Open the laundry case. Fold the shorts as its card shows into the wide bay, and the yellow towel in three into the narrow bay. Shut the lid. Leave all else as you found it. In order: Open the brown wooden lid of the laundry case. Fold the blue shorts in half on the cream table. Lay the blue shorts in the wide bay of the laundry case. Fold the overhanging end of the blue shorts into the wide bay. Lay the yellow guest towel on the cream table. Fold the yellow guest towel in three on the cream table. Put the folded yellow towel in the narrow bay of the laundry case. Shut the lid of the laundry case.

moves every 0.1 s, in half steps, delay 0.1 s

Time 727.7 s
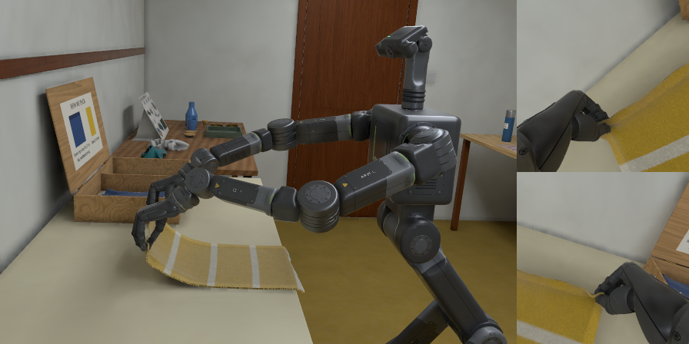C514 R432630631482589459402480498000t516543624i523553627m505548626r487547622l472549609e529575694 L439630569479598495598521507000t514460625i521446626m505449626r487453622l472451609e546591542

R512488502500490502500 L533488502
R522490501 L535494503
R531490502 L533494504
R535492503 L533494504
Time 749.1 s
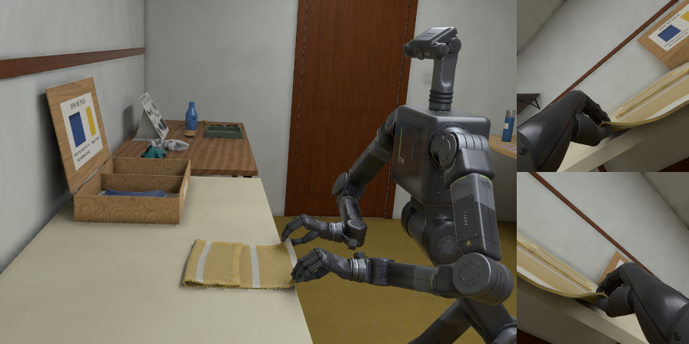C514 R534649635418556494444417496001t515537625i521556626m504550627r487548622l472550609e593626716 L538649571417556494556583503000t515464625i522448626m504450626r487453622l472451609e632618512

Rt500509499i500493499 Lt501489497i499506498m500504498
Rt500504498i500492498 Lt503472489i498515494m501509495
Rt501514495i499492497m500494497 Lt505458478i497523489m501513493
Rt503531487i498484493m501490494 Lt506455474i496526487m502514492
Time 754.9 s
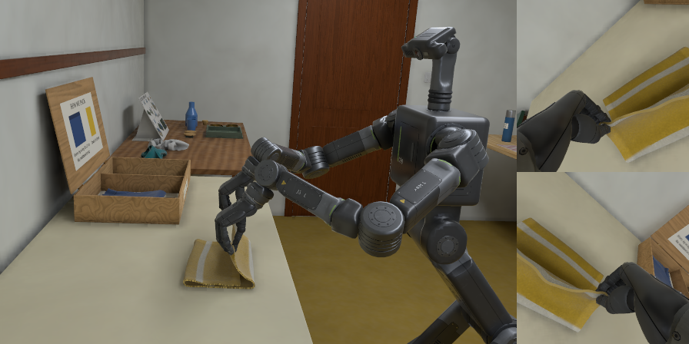C514 R489631632507600500401507493000t513542624i522553626m503550626r487547622l472549609e556598696 L492631569507600501599493507000t515460625i522449626m503453626r487453622l473451609e576596527

R470520500502500488500 L470520500502500488500
R472520500502500486500 L469520498500500488500
R472520500500500488500 L470520500500500486500
R472522502500500488500 L470520500500500488500
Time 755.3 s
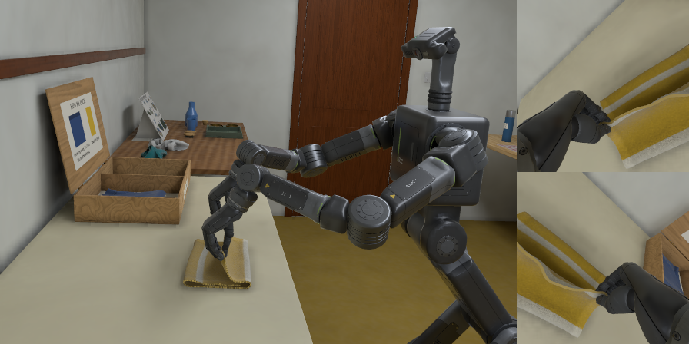C514 R483635632518598501402518493000t513542624i522553626m503550626r487547622l472549609e554595688 L485635568517599502598483507000t514460625i522449626m503453626r487453622l473451609e570594534

R474526502500500488500 L474524502500500488500
R476526499501500490500 L476526499499500490500
R478528501501500490500 L478528499499500490500
R480526501501500492500 L480526501501500492500
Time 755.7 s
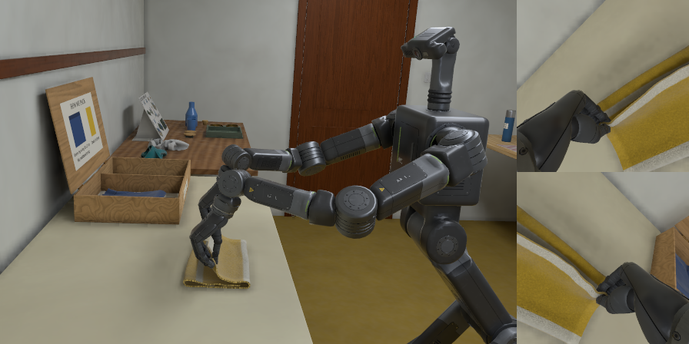C514 R477641632526597502404526493000t513542624i522553626m503550626r487547622l472549609e552592680 L480641568526597502596474507000t514460625i522449626m503453626r487453622l473451609e564591543

R488514502 L488516502
R496504501500500498500 L496504501500500498500
hold
R504496501
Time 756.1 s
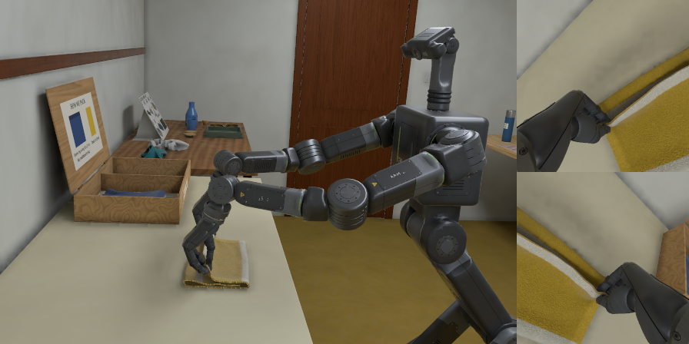C514 R475644632530595502405530493000t513542624i522553626m503550626r487547622l472549609e551589675 L477644568529596503595470507000t514460625i522449626m503453626r487453622l473451609e562590547

hold
hold
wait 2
L504496501
R504496501 L506496501
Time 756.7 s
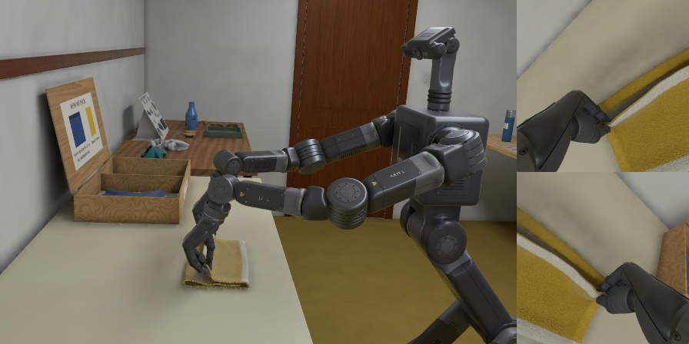C514 R475644632530596502405530493000t513542624i522553626m503550626r487547622l472549609e551590676 L477644568529596502595471507000t514460625i522449626m503453626r487453622l473451609e563590547

L506496501
R504496503
hold
hold
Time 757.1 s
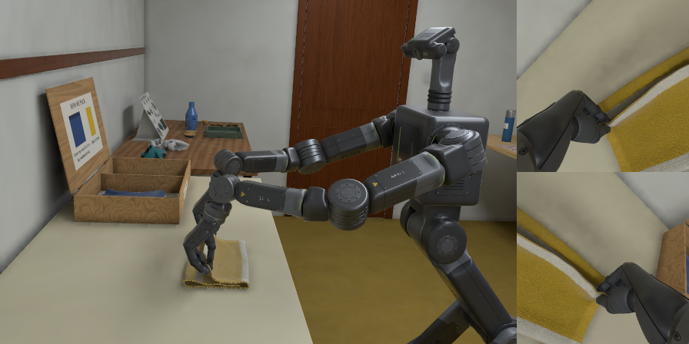C514 R475644632530596502405530493000t514542624i522553626m503550626r487547622l472549609e551590676 L478644568529596502595471507000t514460625i522449626m503453626r487453622l473451609e563590547

hold
R500500498500500502500 L500500500
R498504498 L496502501500500502500
R496506499501498504500 L494504501499500504500
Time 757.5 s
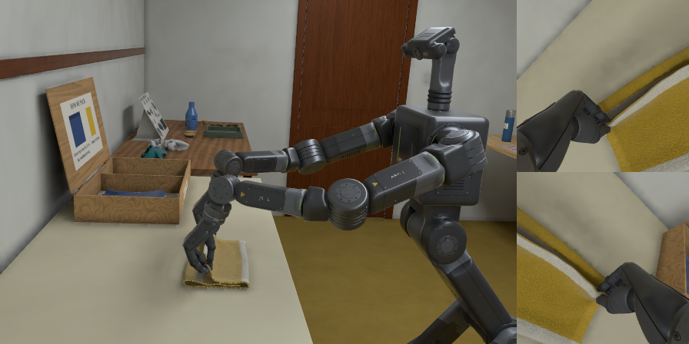C514 R475645632529596502405529493000t513542624i522553626m503550626r487547622l472549609e551590676 L477645568529596503595471507000t514460625i522449626m503453626r487453622l473451609e563590547

R494506501 L494506501
R496506501501500504500 L496506501498500502500
R496504501 L494506501
R496506501 L494506501501500504500
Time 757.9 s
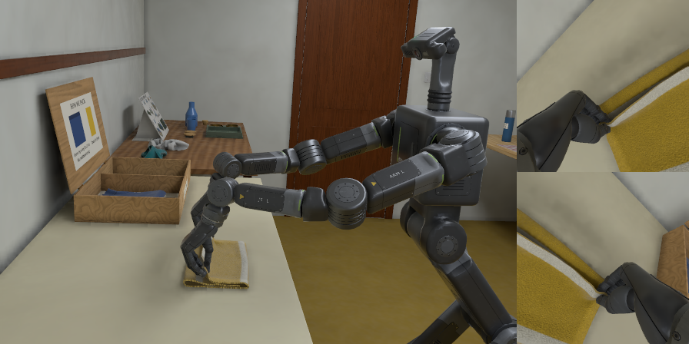C514 R473646632527596503404527493000t514542624i522553626m503550626r487547622l472549609e551590674 L475646568527596502596473507000t514460625i522449626m503453626r487453622l473451609e562590549

R496504501498500502500 L496504503
R498502500 L500502500
hold
hold
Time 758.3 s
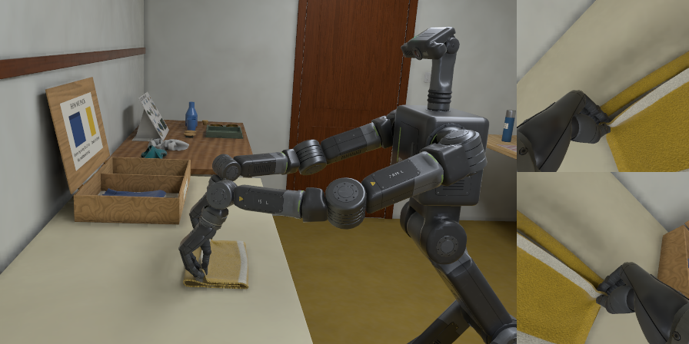C514 R472647631526597502404526493000t514542624i522553626m503550626r487547622l472549609e551590673 L474647568526597502596474507000t514460625i522449626m503453626r487453622l473451609e562590549

hold
R504496501t507538478i497478489m502488493r500501500l500501500 L502496502t506461478i497523488m502510493r500499500l499498500
R504494503t504518491i498492496m501499497r500508500l498508501 L502494502t503480490i498508495m501498497r500492500l499494500
Rt502494499i499507499m501511499r499515500l499517501 L502492502t501504498i499490500m500487500r499485500l498486501
R503494504t502485500i499515500m502515499r500517500l500517500 Lt500514500i499486500m499484500r500483500l500485500
Rt502482501i499513499m501515500r501511500 Lt500518501i500487498m500483500
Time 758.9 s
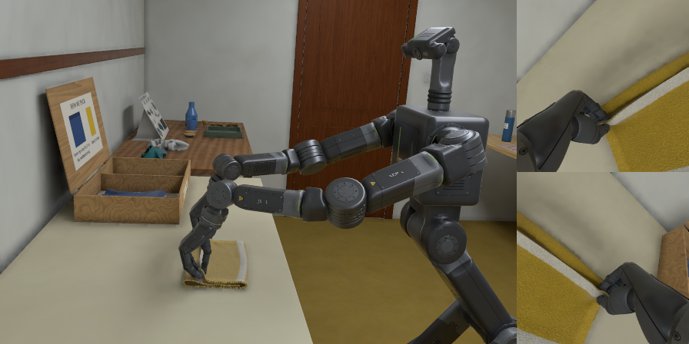C514 R472647632526597502404526493001t514541623i521557626m503556625r487558622l471561610e551590674 L474647568526597502596474507000t516459622i521442626m504445625r487442622l471442610e562590549

Rm501509500r501506500l501505499 Li500492499r501494500l501493499
Rt500496500i500501499m500503500 Lt500504501i500498500m500497500l501495500
hold
Rm500499500 Lt500498500
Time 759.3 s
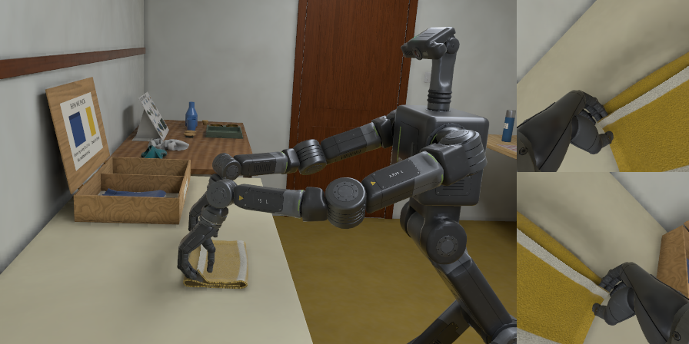C514 R472647632526597502404526493027t515526624i521568625m504567625r488566622l472568609e551590674 L474647568526597502596474507027t515474624i521433625m504432625r488434622l472432609e562590549

Lm500501500
Lt500499500
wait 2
R494492501501500506500 L494492501499500506500
R486488500500500512500 L486486500498500512500
R486484500498500514500 L486484498498500514500
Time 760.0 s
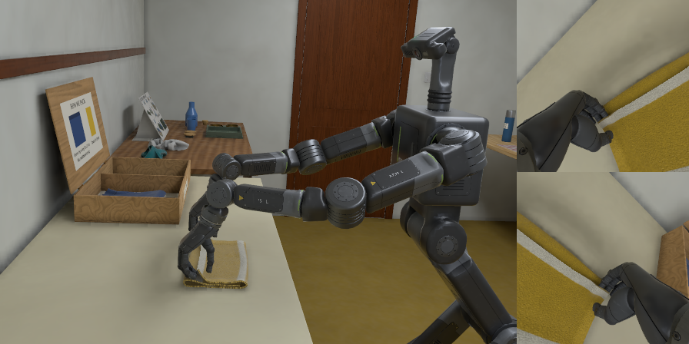C514 R471646632523597502403523493025t515527624i521567625m504567625r488567622l472569609e551590674 L473646568523597502597477507024t515473624i521433626m504433625r488433622l473431609e562590549

R490484501498500514500 L490482499500500514500
R492482501500500514500 L494482501500500514500
R494482501500500514500 L494480501500500514500
R496482501500500512500 L496480501498500512500e506498483
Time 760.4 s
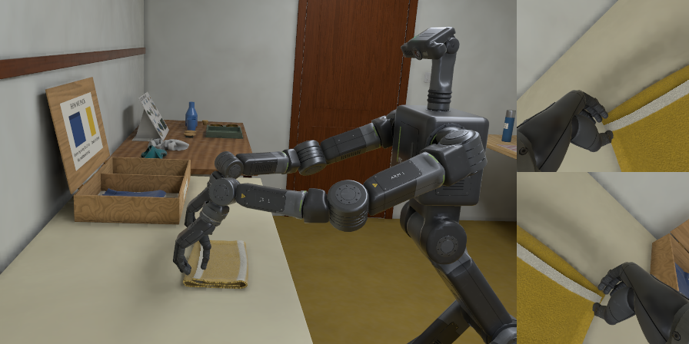C514 R468643631513599501401513493025t515527624i521567625m504567625r488567622l472569609e552591678 L470643568513599501599487507024t515473624i521433626m504433625r488433622l473431609e564592545

R498480502498500512500 L498480502498500512500
R502478502498500514500 L500478502500500514500
R506476501498500514500e502506528 L506476501500500514500
R508476501500500514500 L508474501500500514500
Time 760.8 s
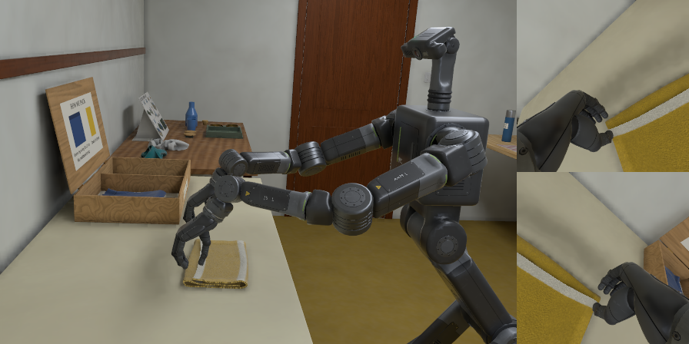C514 R467639631504600500400504493025t515527624i521567625m504567625r488567622l472569609e552593683 L469639568504600500600496507024t515473624i521433626m504433625r488433622l473431609e566592540

R508474501500500512500 L508476501500500514500
R508476501500500512500 L506476501500500512500
R506476503498500512500 L508476501498500512500
R506478503498500514500 L508476503498500514500
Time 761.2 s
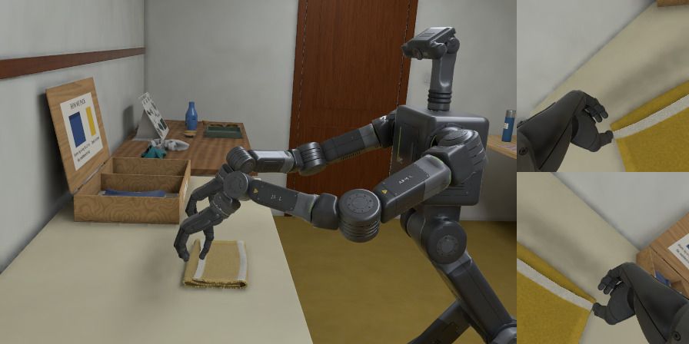C514 R468635631494600500400494493025t515527624i521567625m504567625r488567622l472569609e553595688 L470635568494600499600506507024t515473624i521433626m504433625r488433622l473431609e569594536

R508476501498500514500 L508476503500500514500
R508474501500500514500 L506474501500500514500
R508476501500500512500 L506476501500500512500
hold
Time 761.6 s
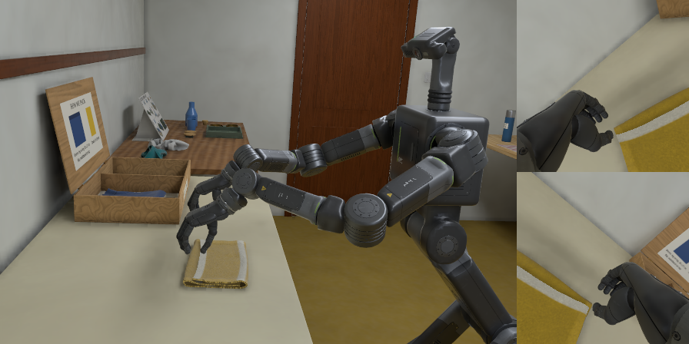C514 R469630631484599499402484493025t515527624i521567625m504567625r488567622l472569609e555596692 L471630568484599499598516507024t515473624i521433626m504433625r488433622l473431609e572595532

R502494502
L502496502
L502496502
hold
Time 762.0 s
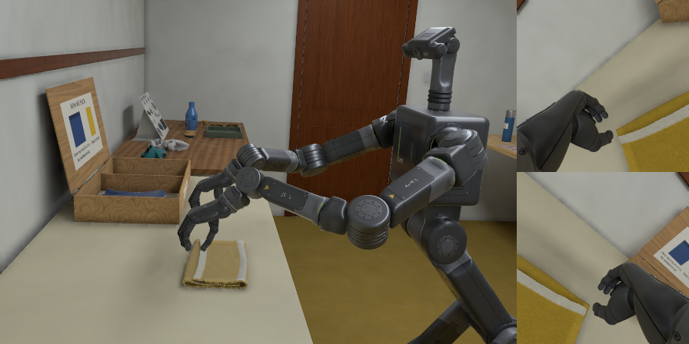C514 R469629631483598499402483493025t515527624i521567625m504567625r488567622l472569609e555596692 L471629568483598499598517507024t515473624i521433626m504433625r488433622l473431609e572595532

hold
R525498509499500508500t500493500i500506500m500507500r500507500l500508500 L505500509498514500500t500506500i500495500m500495500r500494500l500495500
R549500518500500514500t500488500i500512500m500513500r500511500l500513500 L508502517498526498500t500511500i500489500m500489500r500489500l500489500
R561502522498500518500t500483500i500517500m500517500r500515500l500515500e532532558 L511502523499532496500t500516500i500485500m500484500r500488500l500485500
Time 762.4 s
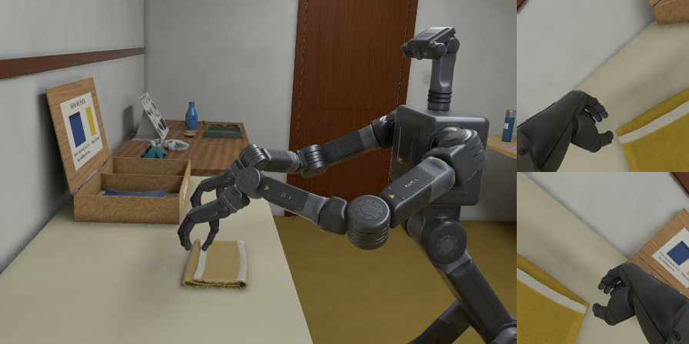C514 R473629633478597499403478493036t515521624i521573625m504573625r488573622l472576609e557600697 L471630569483599499599517498034t515478625i521429626m504429625r488428622l473426610e573595531

R561500522498500518500t500487500r500513500l500512500e532528554 L511500523499532496500t500517500i500483500m500483500r500486500l500486500
R559502520498500518500m500507500e533526550 L511502521500532498500t500518500i500483500m500483500r500483500l500487498
R559504520498500516500 L511504521500532498500t500518500i500482500m500483500r500482500l500488496
R559502518498500516500 L511504521499532496500t500518499i500483499m500482500r500483499l499485493
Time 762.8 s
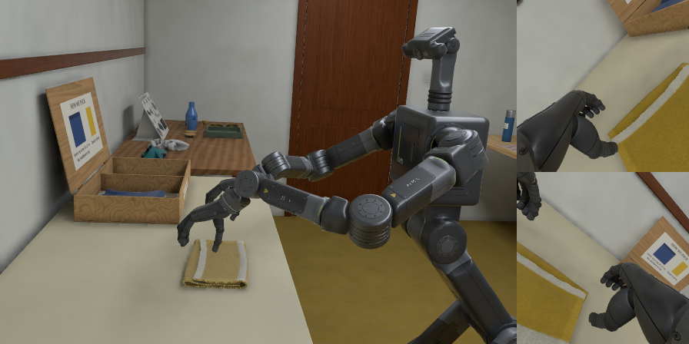C514 R485629637465594497407465493061t515509624i521585625m504585625r488585622l472588609e564605708 L473630574485599502596515476078t515499625i521406626m504407626r488408622l473408608e573594530

R559502520500500516500 L511504521497532496500t500513498i500488498m500487500r500485499l500489495
R559502520500500518500 L509504521497532496500
R559502520498500518500 L509502523499532496500
R559502520498500516500 L509502523499532496500r500499500l500499499
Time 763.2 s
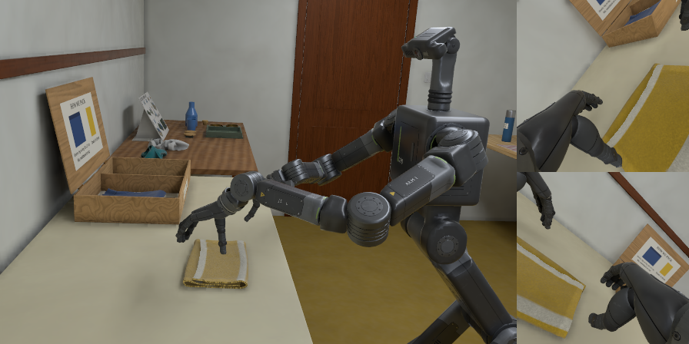C514 R496630641453588497412453494062t515508624i521585625m504585625r488585622l472588609e573611716 L475632578489599504588511454096t515512623i521394624m504394626r488393621l472397603e571593531

R559502520498500516500e539512535 L511502521500532498500
R559504518500500516500 L511504521500530498500
R558506514500500516500 L511506521497530496500l500501501
R555512507500500514500 L511508523497532496500
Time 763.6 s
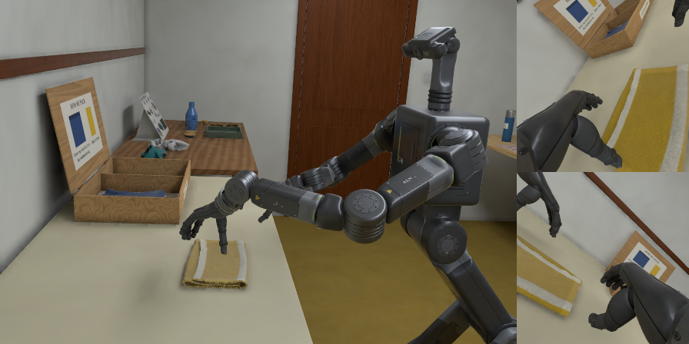C514 R508631645443582496418443494062t515508624i521585625m504585625r488585622l472588609e582614723 L477633583493600505576509436096t515512623i521394624m504394626r488393621l472396602e569592534

R556518498500500514500 L511510523498532498500l500500501
R556522496500500514500e535522507 L511514523498532498500l500499499
R556522494498500512500e533520506 L511514525496532499500
R556520496498500512500e535520503 L511514525496532499500
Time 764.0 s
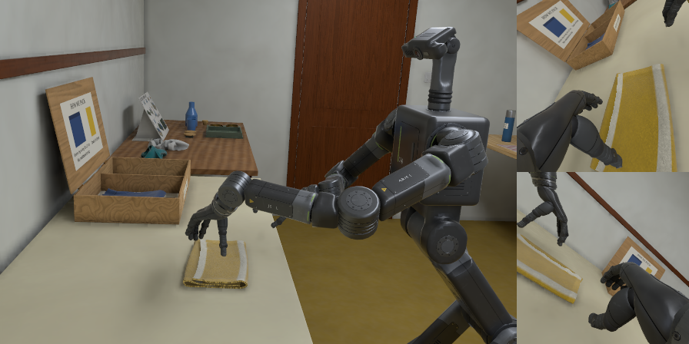C514 R519635644435576495424435494062t515508624i521585625m504585625r488585622l472588609e589618725 L479636588495600505559506420096t515512623i521394624m504394626r488393621l473398604e566592539

R558520494500500512500e536520501 L511514525496532499500
R558522494500500512500e536518501 L513514522498530498500
R558522494500500512500e536518499 L513514524498530498500
R556522494500500512500e536518499 L511514525498532498500
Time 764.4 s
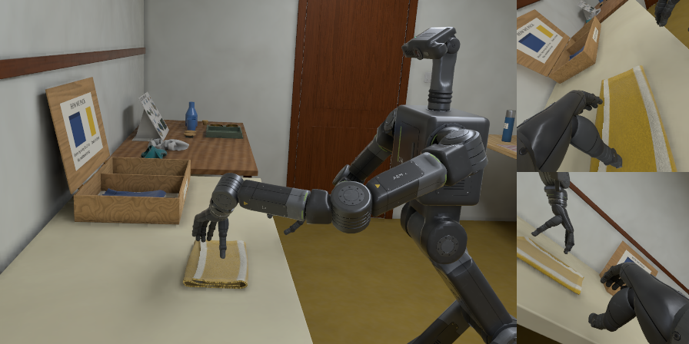C514 R530639644429570495430429495062t515508624i521585625m504585625r488585622l472588609e597622726 L482640593497600503540504408096t515512623i521394624m504394626r488393621l473399604e563591546

R556522494500500512500e534518497 L511514525496532499500
R556522496500500514500e534516497 L511514525496532499500
R558522496500500514500e534516497 L511514525496532499500
R558522494498500512500e534514495 L511512523496532501500
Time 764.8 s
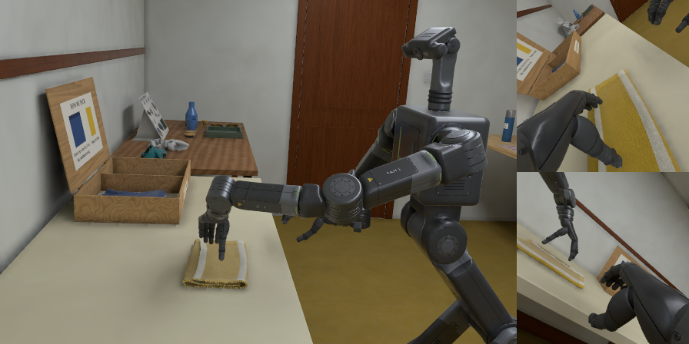C514 R542644643422563495437422495062t515508624i521585625m504585625r488585622l472588609e604626725 L483643598499600501518501402096t515512623i521394624m504394626r488393621l473399604e559588557

R554520495497500510500e529512494 L511514521498530498500
R536512495499500508500 L508508515498520498500
L505500507
hold
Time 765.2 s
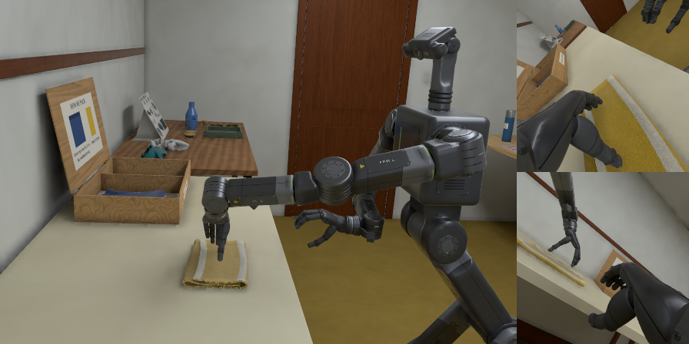C514 R549647642419558494442419496062t515508624i521585625m504585625r488585622l472588609e608628724 L485645601500600499503499400096t515512623i521394624m504394626r488393621l473399604e556582568

R500498498
hold
hold
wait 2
L502498498
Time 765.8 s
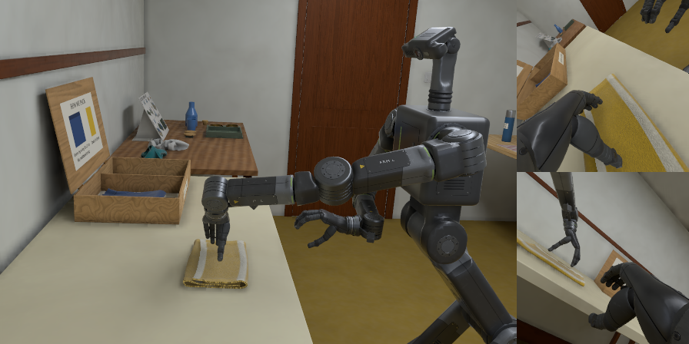C514 R549647642419558494442419496062t515508624i521585625m504585625r488585622l472588609e608628724 L485645601500600499503499400096t515512623i521394624m504394626r488393621l473399604e556582568

R501498496
L502498498
hold
hold
hold
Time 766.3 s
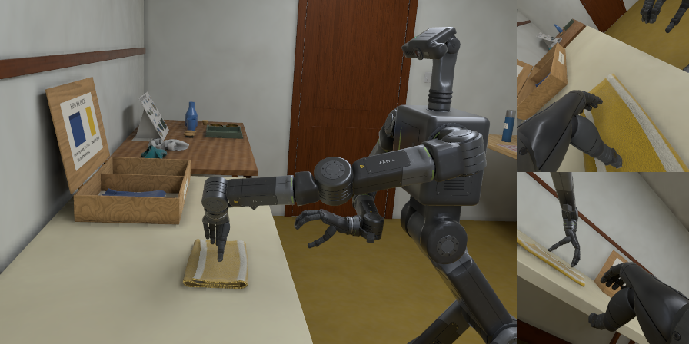C514 R549647642419558494442419496062t515508624i521585625m504585625r488585622l472588609e608628724 L485645601500600499503499400096t515512623i521394624m504394626r488393621l473399604e556582568

hold
L502504500
L502510500
L502514500502498502500
L504512499
L506510497
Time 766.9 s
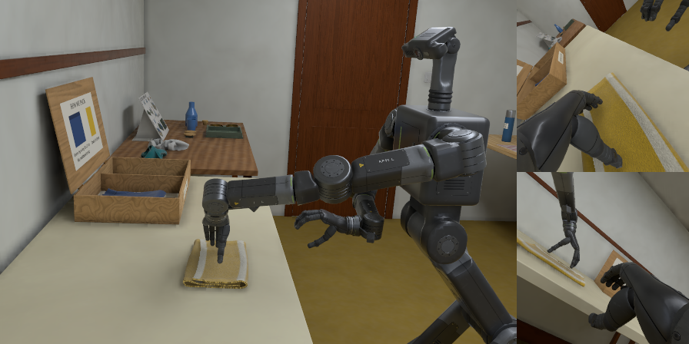C514 R549647642419558494442419496062t515508624i521585625m504585625r488585622l472588609e608628724 L485648601499600500504500400096t515512623i521394624m504394626r488393621l473399604e557584568

hold
L502498498
hold
hold
hold
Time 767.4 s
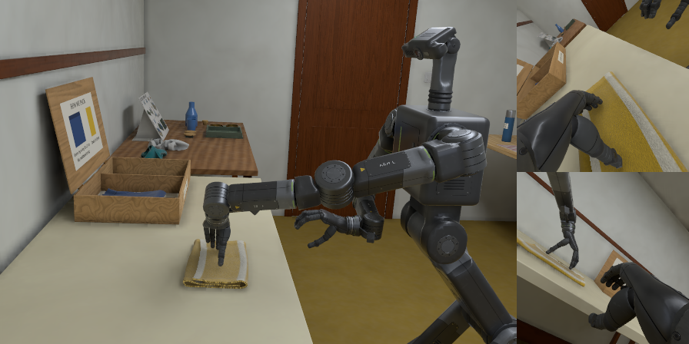C514 R549647642419558494442419496062t515508624i521585625m504585625r488585622l472588609e608628724 L485648601499600500504500400096t515512623i521394624m504394626r488393621l473399604e557584568

hold
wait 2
L502500500500502498500
hold
hold
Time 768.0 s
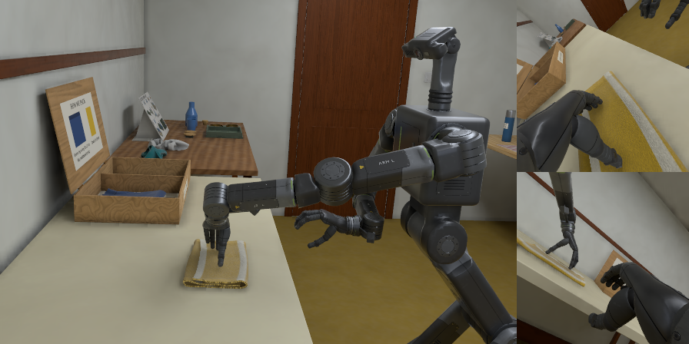C514 R549646642419558494442419496062t515508624i521585625m504585625r488585622l472588609e608628724 L485649601500600500504500400096t515512623i521394624m504394626r488393621l473399604e556581572

L502498498500500500500
hold
L502498498
hold
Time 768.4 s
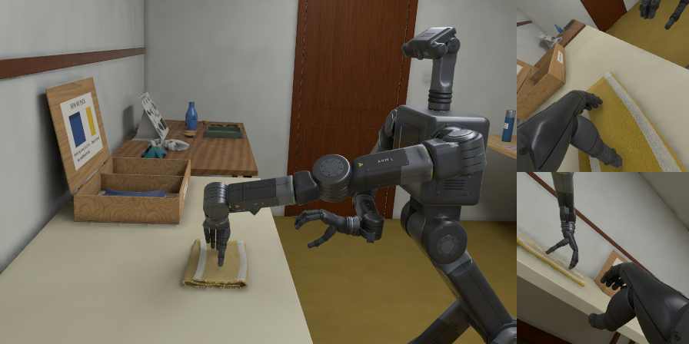C514 R549647642419558494442419496062t515508624i521585625m504585625r488585622l472588609e608628724 L485649601500600500504500400096t515512623i521394624m504394626r488393621l473399604e556581572

hold
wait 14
L498498498500492500500e507526463
L500498498500486500500e515544433
L504502497500482500500
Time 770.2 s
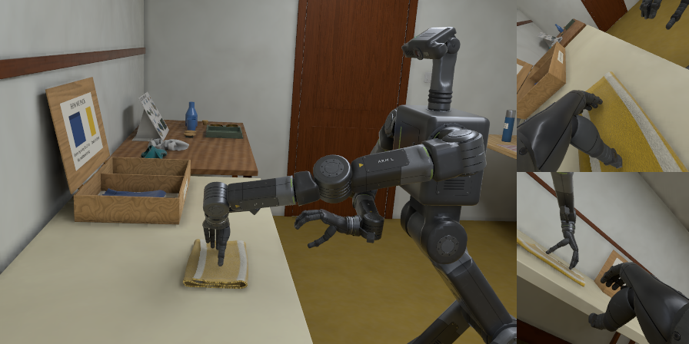C514 R549647642419558494442419496062t515508624i521585625m504585625r488585622l472588609e608628724 L485649601500600500507500400096t515512623i521394624m504394626r488393621l473399604e558586565

L506498499500480500500
L506500501500476500500
L504498501500476502500
L504498501502482502500
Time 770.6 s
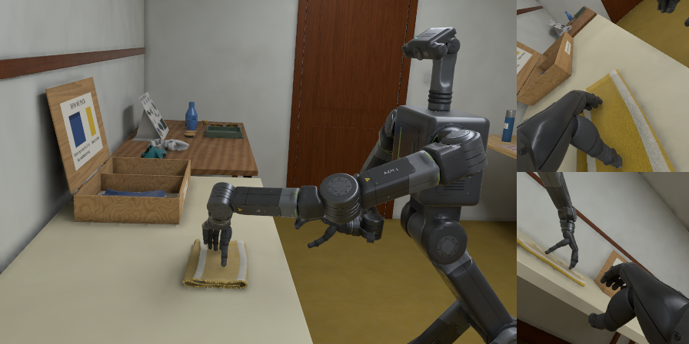C514 R549646642419558494442419496062t515508624i521585625m504585625r488585622l472588609e608628724 L486649601500600500522500403096t515512623i521394624m504394626r488393621l473399604e561592555

hold
hold
L500498500500500500500
hold
